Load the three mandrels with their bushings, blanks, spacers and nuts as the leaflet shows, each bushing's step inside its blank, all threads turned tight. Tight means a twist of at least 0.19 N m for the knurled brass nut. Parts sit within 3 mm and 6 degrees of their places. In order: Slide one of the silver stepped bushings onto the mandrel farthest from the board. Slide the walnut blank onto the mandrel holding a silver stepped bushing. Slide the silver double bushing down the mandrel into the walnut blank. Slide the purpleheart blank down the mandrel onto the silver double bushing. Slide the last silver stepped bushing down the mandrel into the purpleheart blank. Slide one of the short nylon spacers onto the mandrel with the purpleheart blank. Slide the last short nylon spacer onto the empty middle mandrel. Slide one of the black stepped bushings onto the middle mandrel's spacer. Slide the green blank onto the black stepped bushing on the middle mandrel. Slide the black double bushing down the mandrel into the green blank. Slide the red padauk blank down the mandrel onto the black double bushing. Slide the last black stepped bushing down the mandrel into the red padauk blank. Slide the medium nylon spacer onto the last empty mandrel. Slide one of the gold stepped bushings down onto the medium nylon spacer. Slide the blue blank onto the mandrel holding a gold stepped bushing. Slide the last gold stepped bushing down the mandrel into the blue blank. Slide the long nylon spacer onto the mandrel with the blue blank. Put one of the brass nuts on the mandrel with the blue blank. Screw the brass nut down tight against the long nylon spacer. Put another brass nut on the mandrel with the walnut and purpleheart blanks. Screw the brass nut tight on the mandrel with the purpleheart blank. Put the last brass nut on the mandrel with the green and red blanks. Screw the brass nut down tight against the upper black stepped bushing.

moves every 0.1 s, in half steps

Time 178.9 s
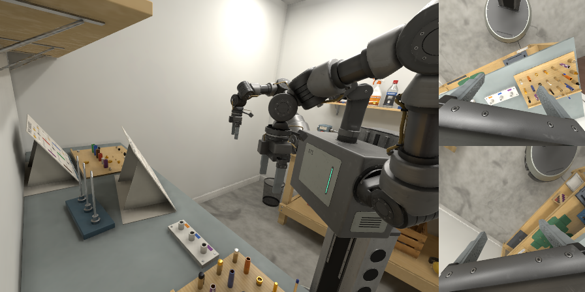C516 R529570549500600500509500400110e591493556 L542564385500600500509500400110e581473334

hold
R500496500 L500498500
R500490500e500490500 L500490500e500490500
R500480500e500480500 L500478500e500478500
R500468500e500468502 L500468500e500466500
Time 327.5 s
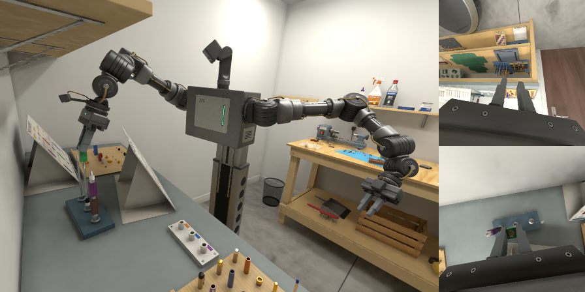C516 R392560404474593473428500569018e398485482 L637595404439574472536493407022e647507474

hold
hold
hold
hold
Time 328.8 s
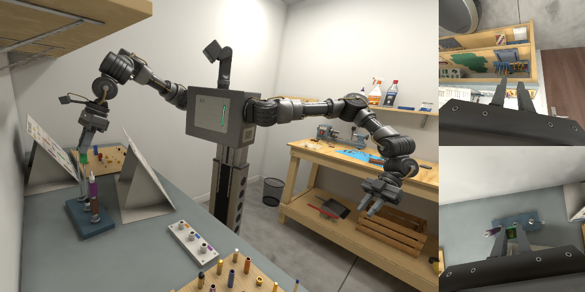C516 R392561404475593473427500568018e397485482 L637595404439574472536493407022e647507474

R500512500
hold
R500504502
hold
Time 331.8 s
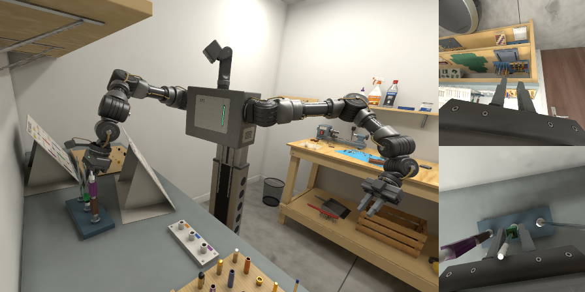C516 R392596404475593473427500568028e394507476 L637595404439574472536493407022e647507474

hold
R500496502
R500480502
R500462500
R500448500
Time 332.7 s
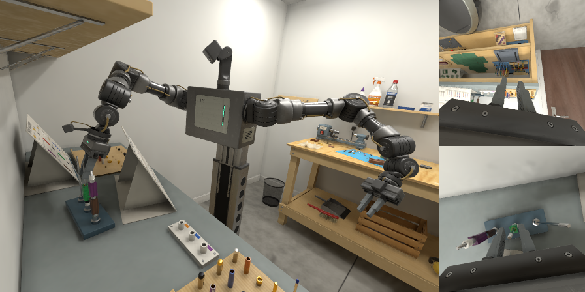C516 R392582404475593473427500568028e394498479 L637595404439574472536493407022e647507474

R500444500
R500444502
R500444502
R500446502
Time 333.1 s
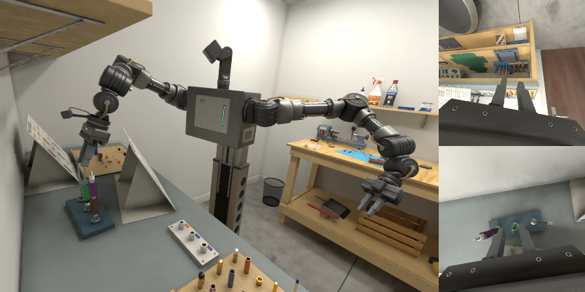C516 R392571404475593473427500568028e395491480 L637595404439574472536493407022e647507474

R498446502500502500500
R493460513500506498500
R483474529499510494500
R468498558499518485500e446492549
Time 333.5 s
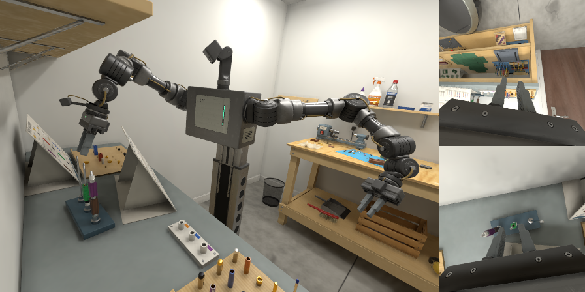C516 R391563407475593473429501571028e394486483 L637596404439574472536493407022e647507474

R454514584498524481500e422500573
R446528601497526477500e408510588
R447534607498528475500
R449538607498526475500
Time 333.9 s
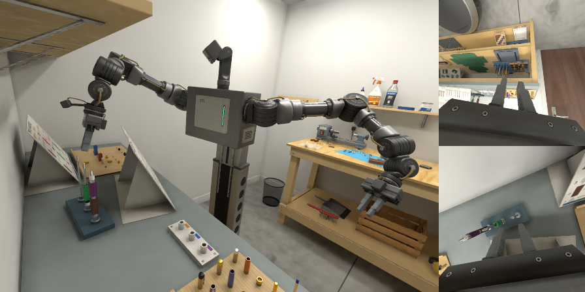C516 R382567424484596475443512582028e378488499 L637595404439574472535493407022e647507474

R453538606498526473500
R456538605498526473500
R455538609500528471500
R456538611500528471500
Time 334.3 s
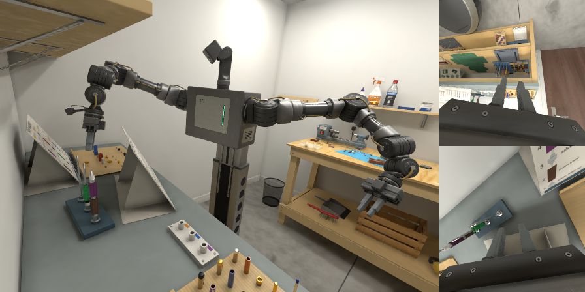C516 R374573442495597475460521589028e363496521 L637595404439574472535493407022e647507474

R459536610500528471500
R461534608500530471500e467536618
R464532607502532472500
R468530604504532472500
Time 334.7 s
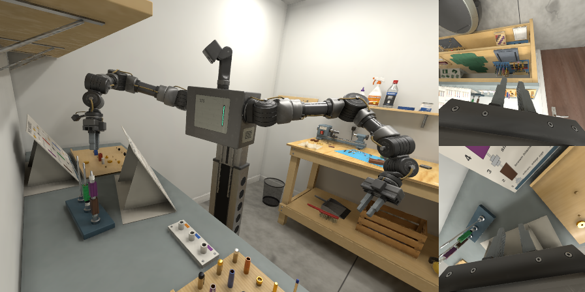C516 R365581466510596475486527595028e356503544 L637595404439574472535493407022e647507474

R471530602504534474500
R474528599503534476500
R476528597503534476500
R476526595503536476500
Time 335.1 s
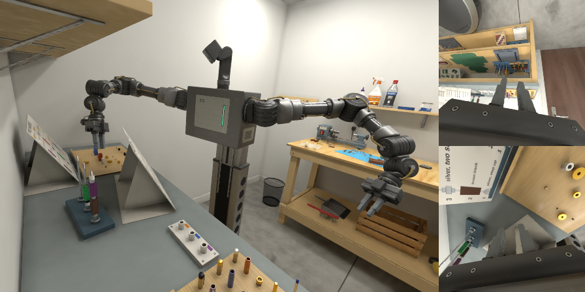C516 R360586486521594473513525596028e355511565 L637595404439574472535493407022e647507474

R479526592505536479500
R481524592504536480500
R485526593504536480500
R487526593504538480500
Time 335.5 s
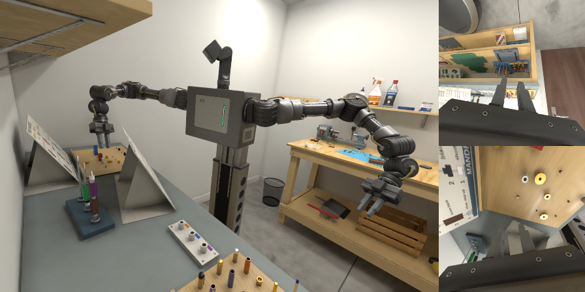C516 R356591504527591469539519590028e358517582 L637595404439574472535493407022e647507474

R489528594504538480500
R490528598502538482500
R493530603502538482500
R498532606502538482500
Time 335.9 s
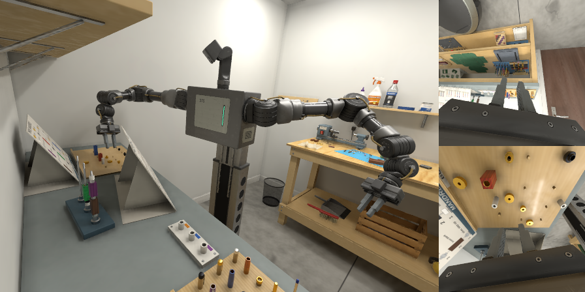C516 R354597523529588464563511577028e366523600 L637595404439574472535493407022e647507474

R501536611502536484500
R507540612502532484500e558528579
R511542607501526486500e556528568
R513538589500518490500e550524552
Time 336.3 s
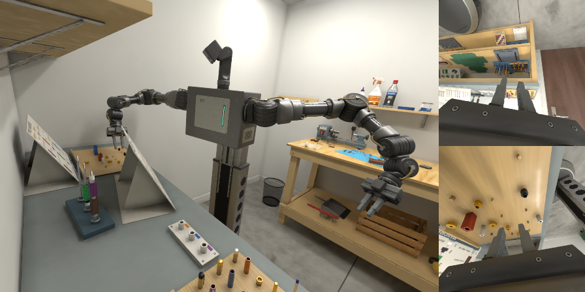C516 R355604545530585458579502561028e377528615 L637595404439574472536493407022e647508474

R513530571501512494500
R507518541
R504510517
hold
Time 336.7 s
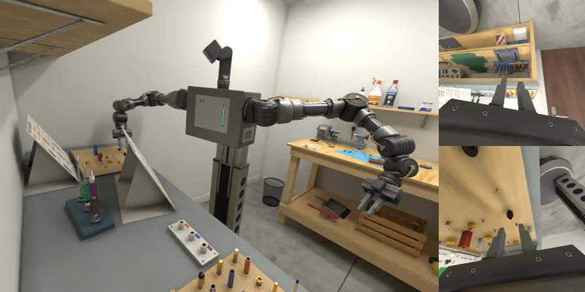C516 R357609554530585456582500557028e382530620 L637595404439574472536493407022e647507474

R500500500
hold
hold
hold
R500520500
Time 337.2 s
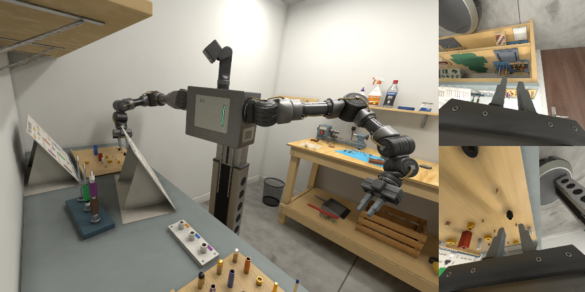C516 R357609555530585457582500557028e382530620 L637595404439574472536493407022e647507474

R500540500
R500544502
R500532502
R500518502
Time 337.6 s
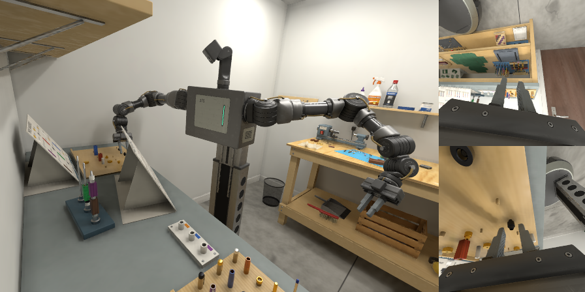C516 R357615555530585457582500557028e381529619 L637595404439574472536493407022e647507474

hold
hold
R500500498500500500481
hold
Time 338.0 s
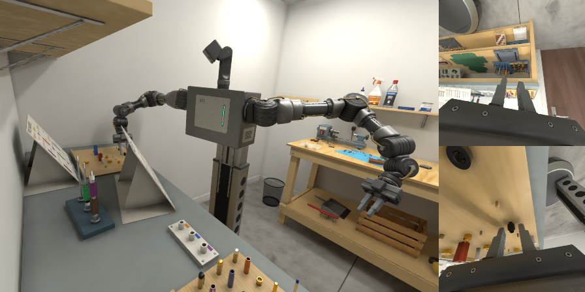C516 R357617555530585457582500557028e381529619 L637595404439574472536493407022e647507474

R500500500
hold
R500496500
R500482498
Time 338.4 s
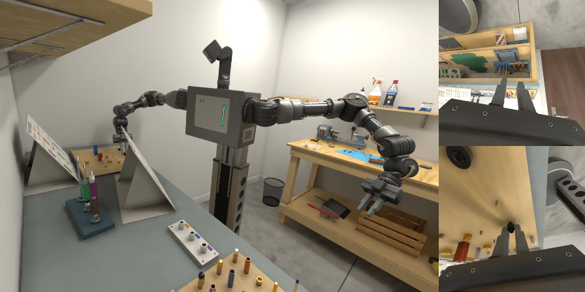C516 R357616555530585457582500557014e381529619 L637595404439574472536493407022e647507474

R499466494
R493456470
R489454442498498500500
R483460410496496499500
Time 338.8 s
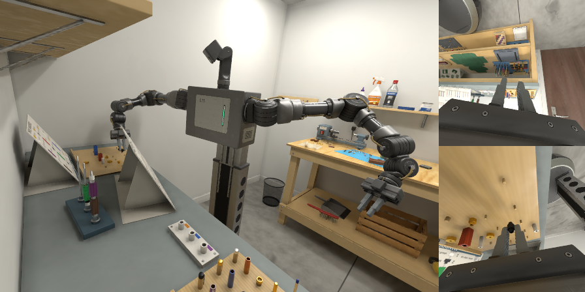C516 R355608547530585456582500557014e379528617 L637595404439574471536493407022e647507474

R483466394496496499500
R488470382496496501500
R492470381493496503500
R498470383491496502500
